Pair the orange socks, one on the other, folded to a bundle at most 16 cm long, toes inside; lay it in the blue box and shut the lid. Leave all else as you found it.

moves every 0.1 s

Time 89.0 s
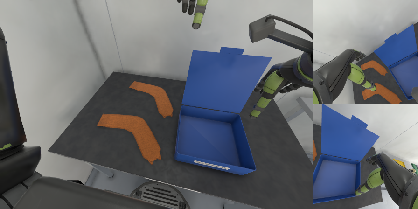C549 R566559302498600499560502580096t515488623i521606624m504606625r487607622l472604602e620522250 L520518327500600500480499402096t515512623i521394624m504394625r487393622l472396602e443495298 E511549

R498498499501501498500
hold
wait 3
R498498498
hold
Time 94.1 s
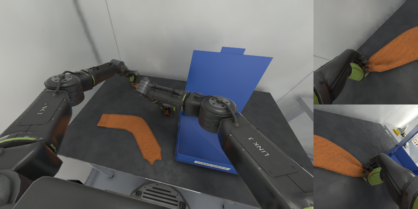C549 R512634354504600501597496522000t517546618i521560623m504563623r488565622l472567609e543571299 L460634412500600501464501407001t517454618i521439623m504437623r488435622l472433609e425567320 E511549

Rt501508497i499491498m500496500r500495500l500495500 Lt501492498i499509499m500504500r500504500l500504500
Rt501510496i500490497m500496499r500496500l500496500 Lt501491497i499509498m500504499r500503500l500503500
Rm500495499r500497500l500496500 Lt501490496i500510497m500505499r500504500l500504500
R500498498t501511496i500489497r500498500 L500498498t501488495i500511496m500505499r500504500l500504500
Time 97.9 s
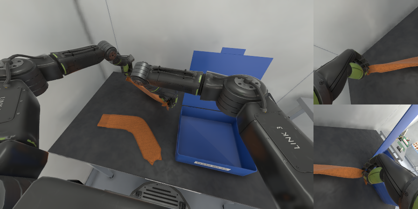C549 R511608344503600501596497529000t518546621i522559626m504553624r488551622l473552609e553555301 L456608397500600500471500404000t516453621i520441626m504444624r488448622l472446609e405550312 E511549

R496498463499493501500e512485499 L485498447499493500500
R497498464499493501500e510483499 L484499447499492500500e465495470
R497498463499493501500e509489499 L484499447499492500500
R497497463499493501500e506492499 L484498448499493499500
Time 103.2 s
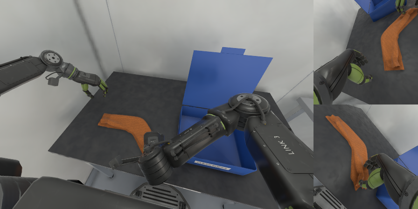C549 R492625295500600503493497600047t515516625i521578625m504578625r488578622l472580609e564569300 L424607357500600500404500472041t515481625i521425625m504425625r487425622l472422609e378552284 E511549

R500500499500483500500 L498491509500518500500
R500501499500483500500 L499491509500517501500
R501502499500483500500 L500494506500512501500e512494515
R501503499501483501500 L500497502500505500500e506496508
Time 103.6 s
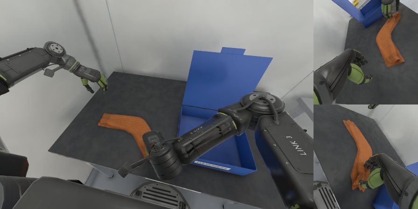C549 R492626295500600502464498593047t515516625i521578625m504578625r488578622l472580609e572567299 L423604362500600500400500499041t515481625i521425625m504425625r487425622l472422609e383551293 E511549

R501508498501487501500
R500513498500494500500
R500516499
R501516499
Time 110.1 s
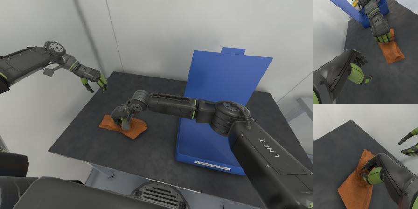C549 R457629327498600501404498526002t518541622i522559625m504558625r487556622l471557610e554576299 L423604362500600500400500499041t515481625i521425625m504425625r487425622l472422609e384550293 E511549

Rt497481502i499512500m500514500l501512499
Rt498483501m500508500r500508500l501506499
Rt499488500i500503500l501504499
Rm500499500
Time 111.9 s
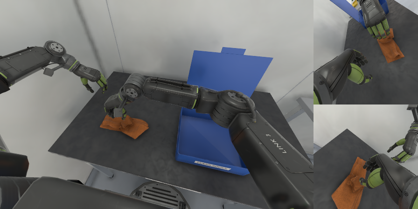C549 R455612327498600501404498526032t515523624i521570625m504570625r487571622l472572609e552567301 L423604362500600500400500499041t515481625i521425625m504425625r487425622l472422609e384550293 E511549

R545490497500514500500e543489500
R555488497500517500500
R554488496500517500500 L505499497500501501500
R552488496499517500500 L516502488501504501500
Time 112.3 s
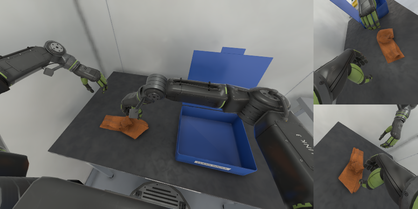C549 R475608327498600502412497548042t515518624i521575625m504575625r487575622l472577609e573563299 L423604362500600500400500500041t515481625i521425625m504425625r487425622l472422609e383550293 E511549

R551489497499517499500 L530506479501508501500
R552488497500516499500 L537507474500509502500
R552488497500516499500 L539507474500509502500
R553488497499517500500e537491480 L539506474501509502500
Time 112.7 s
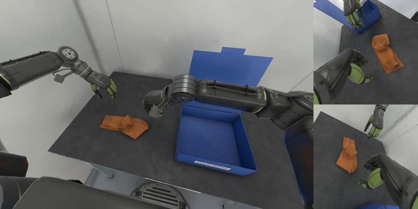C549 R498603326499600502427498568042t515518624i521575625m504575625r487576622l472577609e592561292 L437607352497600501401497512041t515481625i521425625m504425625r487425622l472422609e383551292 E511549

R552489497499517500500e538490477 L539506474501509502500
R552489497499517499500 L539507474500510502500
R552489497499516499500 L538507474500510501500e510498512
R552488497500517499500 L538507474501509501500e510498512
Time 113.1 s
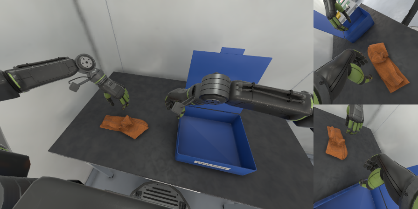C549 R520599325499600501447499585042t515518624i521575625m504575625r487576622l472577609e607557281 L454611342494600502404493527041t515481625i521425625m504425625r487425622l472422609e385551295 E511549

R552488497500517499500 L538507474501509502500e511498513
R552488497500517499500 L538507474500509502500e517499518
R553489497499517500500 L538507475500509502500e519498519
R553489497499516500500 L538508475501509501500
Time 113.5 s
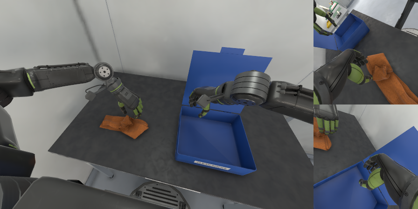C549 R543594324500600501470499596042t515518624i521575625m504575625r487576622l472577609e619555267 L469615331491600504409490539041t515481625i521425625m504425625r487425622l472422609e391550302 E511549

R552488497500516499500 L535510476501509501500
R551489497500517499500 L525514482500506501500
R551488497500517499500 L515517489500504501500
R552488497499517499500 L506518494
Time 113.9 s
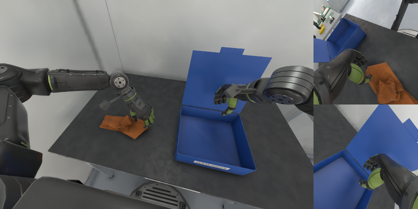C549 R565590323500600501495499600042t515518624i521575625m504575625r487576622l472577609e627553252 L481621323489599506413488548041t515481625i521425625m504425625r487425622l472422609e399552309 E511549

R548489498499515500500 L502517497
R529493498500510500500 L500517499e503506503
R509497499e501496495 L499517500e505505503
R499499500500500499500 L499517500
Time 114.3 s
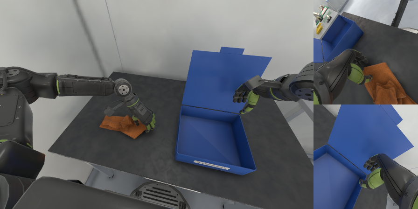C549 R579587322500600500511500599042t515518624i521575625m504575625r487576622l472577609e629552244 L481629323489599506413488548041t515481625i521425625m504425625r487425622l472422609e400555311 E511549

L499516499
L499510499
hold
hold
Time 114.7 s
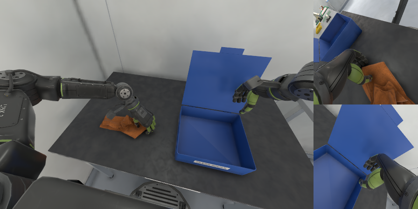C549 R578587322500600500510500599042t515518624i521575625m504575625r487576622l472577609e629552244 L482632323490599506413488548041t515482625i521426625m504425625r487425622l472422609e401557311 E511549

Li500498501
hold
hold
Li500497500
R498499500
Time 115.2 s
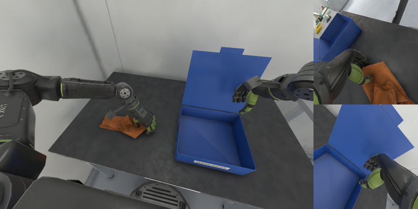C549 R578587323500600500510500599042t515518624i521575625m504575625r487576622l472577609e629552244 L482632323490599506413489548042t515482625i521426625m504425625r487425622l472422609e401557311 E511549

Lt500499499
Li499496501
L498503499t500499500
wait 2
L498502500i500496501
Lt500495500i500504500m500504500r500506500l500504500
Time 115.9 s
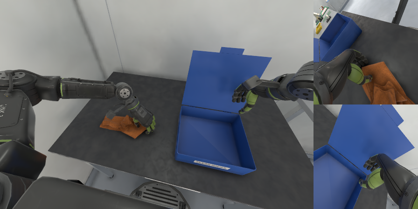C549 R578587323501600500510500600042t515518624i521575625m504575625r487576622l472577609e629552245 L481632323490599506413489548041t515482624i521426625m504425625r487425622l472422609e401557311 E511549

L499502499
L499502499t500495500i500506500m500505500l500504500
Lt500498500i500501500m501500500r500504500l500505500
Lt501489498i500505499m500502500l500506500
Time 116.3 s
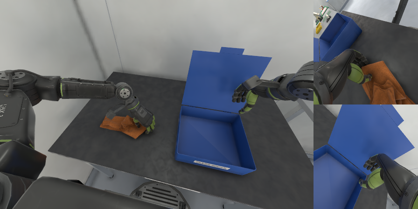C549 R578587323500600500510500600042t515518624i521575625m504575625r487576622l472577609e629552245 L482632323490599506413488548034t515479624i521430625m504429625r487431622l472427609e401557311 E511549

Lt502478494i500511497m500505498r500503500
Lt503472491i500514496m500507498
Lt503477492i500511497m500507498r500503500l500502500
Lt502486495i500508498m500506499r500503500l500503500
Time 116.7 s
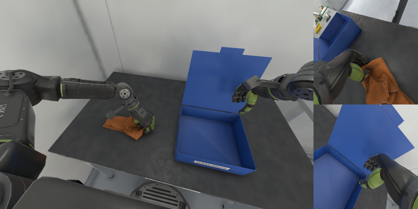C549 R578587322501600500510500600042t515518624i521575625m504575625r487576622l472577609e629552244 L481633323490599506413488548006t516458619i521439623m504435623r487434622l472432609e401557311 E511549

Li499508498m500505499r500504500l500504500
L499499499t501489496i499509498m500505499r500504500l500504500
L499494499i499510497m500506499l500504500
L501488499t501488495r500503500
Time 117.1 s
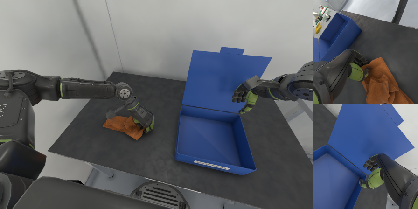C549 R578587322501600500510500600042t515518624i521575625m504575625r487576622l472577609e629552244 L481632323490599506413488548004t516457620i521439624m504438623r487439622l472437609e401556311 E511549

L510484497t501487495i500512497m500505499r500503500l500503500
L520483495t502486495m501505499
L527483493e520491512
L528484493t501484493i499514495m500506498r500502500l500502500e521491512
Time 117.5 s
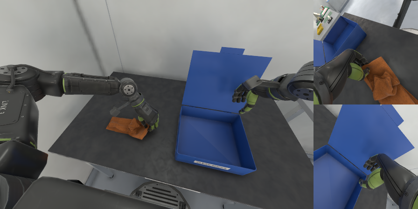C549 R578587322501600500510500599042t515518624i521575625m504575625r487576622l472577609e629552244 L487626322489599506413488548003t517457621i521440625m504440624r487442622l472440609e406553314 E511549

L518490495t501483493m500506498r500503500l500503500e515495508
L506495498e506496503
Li499515495e500499500
Lt501483492m500506498r500501500
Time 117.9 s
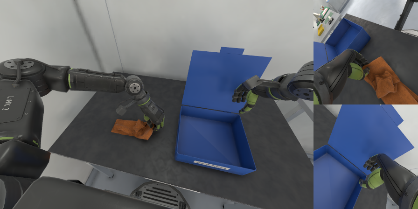C549 R578586322500600500510500600042t515518624i521575625m504575625r487576622l472577609e629552244 L493623320489599506413488548002t517457621i520439625m504441624r487444622l472443609e409551316 E511549

Li500516495m500507498l501501500
Lt502482492i500517494r500501500
Lr500502500l500501500
L499500500t501481491i499517494m501507497l500501500
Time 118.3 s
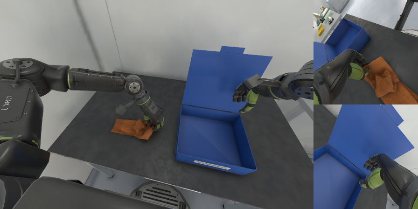C549 R578586322500600500510500599042t515518624i521575625m504575625r487576622l472577609e629551244 L493622320489599506413488548002t517457622i521440626m504442625r487446622l472444609e409551315 E511549

Ll500501500
Lt501480491l500501500
Lm500507497
L499500499i499517493r500501500l500501500
Li499518493
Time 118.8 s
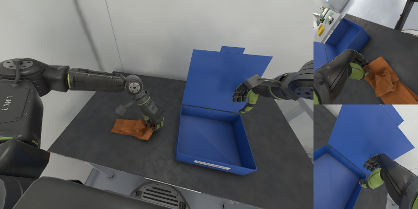C549 R578586322500600500510500600042t515518624i521575625m504575625r487576622l472577609e629551244 L493622320489599506413488548001t517457622i522440626m504442625r487447622l472445609e409551315 E511549

L499499499m500508497
hold
Lt501479490l500501500
hold
Lr500501500
hold
L492497501499499498500
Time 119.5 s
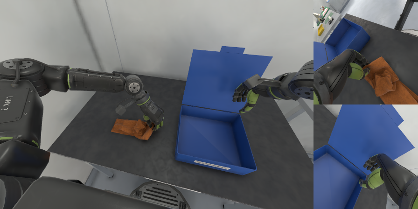C549 R578586322500600500510500600042t515518624i521575625m504575625r487576622l472577609e629551244 L493622320490599506413488548001t518457622i522440626m504443625r487448622l472446609e409551315 E511549

L477493504498496495500
L466489506497493493500
L462486507495491490500e458505469
L462485507495490488500e460504466
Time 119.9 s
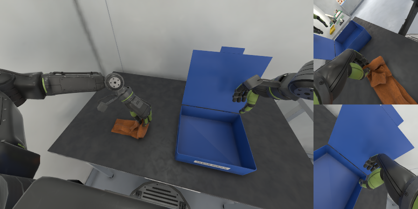C549 R578586322500600500510500600042t515518624i521575625m504575625r487576622l472577609e629552244 L481618323500600500408500540001t517457622i522440626m504443625r487448622l472446609e394553306 E511549

L462487507495490488500
L461491507496490488500
L461495507496489487500
L461499507497489487500
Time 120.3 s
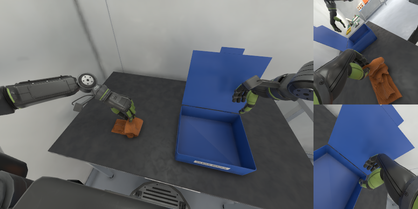C549 R578587322500600500510500600042t515518624i521575625m504575625r487576622l472577609e630552244 L464615327522597495405523523001t517457622i522440626m504442625r487448622l472446609e380557289 E511549

L462503506497490487500
L465507505498490487500
L468511505498489487500
L474512503499490488500
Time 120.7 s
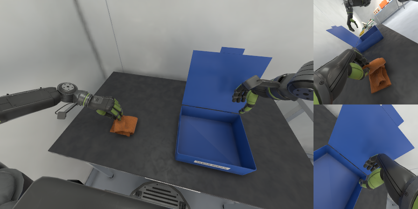C549 R578587323501600500510500600042t515518624i521575625m504575625r487576622l472577609e630552245 L450618330542591497410542507001t517457622i522439626m504442625r487448622l472446609e373559277 E511549

L483511501500493491500
L490509500500495493500
L493509500500495494500e500507495
L494508500500496495500e499510493
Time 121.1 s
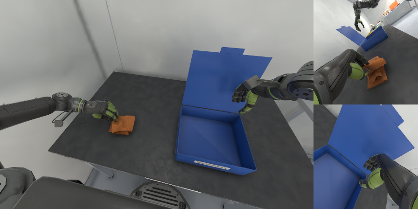C549 R578587323501600500510500600042t515518624i521575625m504575625r487576622l472577609e630552245 L446622330552586501414552499001t517457622i522439626m504442625r487448622l472446609e372560273 E511549

R500499499 L497507499500497496500e500512495
L498506499500497496500e500513495
L497506499500497497500e499513492
L497505499500497497500e499513491
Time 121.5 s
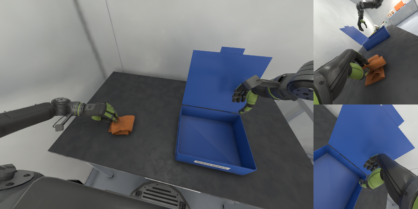C549 R578586323501600500510500600042t515518624i521575625m504575625r487576622l472577609e630552245 L444625331556583503418556496001t516457622i523439626m504442626r487448622l472446609e372565271 E511549

L498505499500497496500e500513493
L498505499501497496500e501513495
L498504499501498497500t502482492i498518494r500499500l500499500e500510493
L498502499500499499500t500494497i498509496m500501498r500493500l499493500e500506496
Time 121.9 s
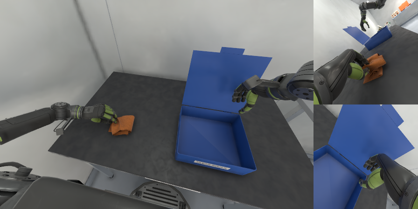C549 R578586323501600500510500600042t515518624i521575625m504575625r487576622l472577609e630552245 L443627331560580506421561493001t516457622i523440627m504442626r487448622l472446609e372571268 E511549

Lt499511502i498497499m500492500r500485500l498487500
Lt499519503i499491499m500489500r501487500l500485500
Lt499520502i499489500m500489500r501492499l501490500
Li500492500m500494500r500493500l501493500
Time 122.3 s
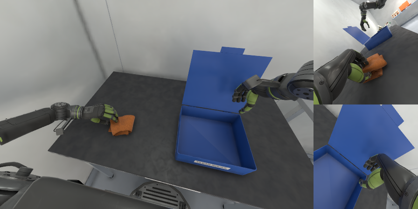C549 R578586323501600500510500599042t515518624i521575625m504575625r487576622l472577609e630552245 L443627331560580505421560493029t515475624i521431625m504430625r488434621l472430610e372571268 E511549

Lt500504500i500497500m500498500
Ll500498500
L498496499i500501500r500499500
L493488499
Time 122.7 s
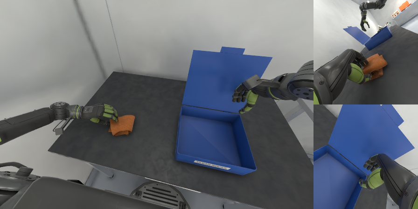C549 R578586323501600500510500600042t515518624i521575625m504575625r487576622l472577609e630552245 L443626331560580505421560493032t515477624i521430625m504429625r488429622l472428610e372571267 E511549

L489481500e496487494
L489478502500502503500e497489496
L495479507500504506500e500495503
L505481515501507509500e505510510
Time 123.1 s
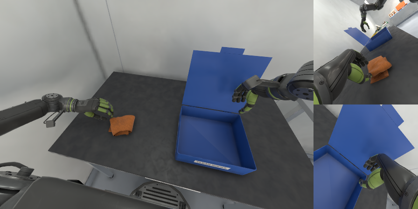C549 R578586323501600500510500600042t515518624i521575625m504575625r487576622l472577609e630552245 L439618333555583503417555496032t515477624i521430625m504429625r488429622l472428610e371567267 E511549

L512484520501508512500e511524519
L514486523501509513500e516526527
L514486523501509514500
L514486522500509514500
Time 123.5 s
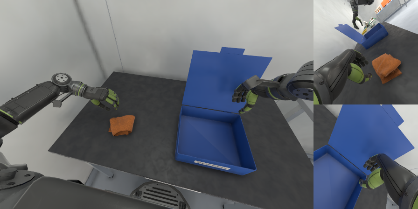C549 R578587323501600500510500599042t515518624i521575625m504575625r487576622l472577609e630552245 L444613342538593498408538509032t515476624i521430625m504430625r488429622l472428610e377576278 E511549

L514486521501508514500
L514486521501508513500
L512488518501507511500
L506493509501504507500
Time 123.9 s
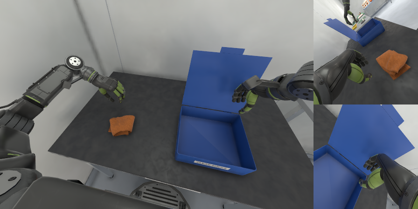C549 R578587322501600500510500600042t515518624i521575625m504575625r487576622l472577609e629552244 L448608351520598496404521520031t515476624i521430625m504430625r488429622l472428610e387579293 E511549

L501497501
hold
hold
hold
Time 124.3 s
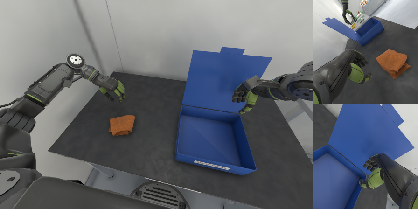C549 R578587322501600500510500600042t515518624i521575625m504575625r487576622l472577609e630552244 L448608351519598496404519520031t515476624i521430625m504430625r488429622l472428610e388579294 E511549

hold
L501499499
hold
L501498499
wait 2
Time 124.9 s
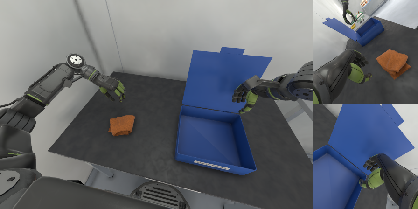C549 R578587322501600500510500600042t515518624i521575625m504575625r487576622l472577609e630552244 L449608351519598496404520520031t515476624i521430625m504430625r488429622l472428610e388579294 E511549

L512504480501498507500t500504500i500496500m500497500r500496500l500496500
L525508461502496514500t500509500i500491500m500492500r500491500l500491500
L530509453503495517500t500508500
L529510455503495517500
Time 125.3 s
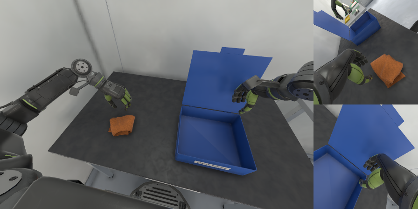C549 R578587322501600500510500600042t515518624i521575625m504575625r487576622l472577609e630552244 L456611338502600499401502515045t515483624i521423625m504423625r488422622l472420610e384577290 E511549

L524513463502496514500
L518517472501497510500
L510518484500498505500
L504517492500499502500
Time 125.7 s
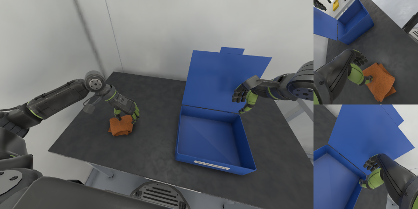C549 R578587323501600500510500600042t515518624i521575625m504575625r487576622l472577609e629552245 L463618326485599501402485510048t515485624i521422625m504422625r488421622l472419610e385579290 E511549

L501517497
L500518498
L500517499
L499517499
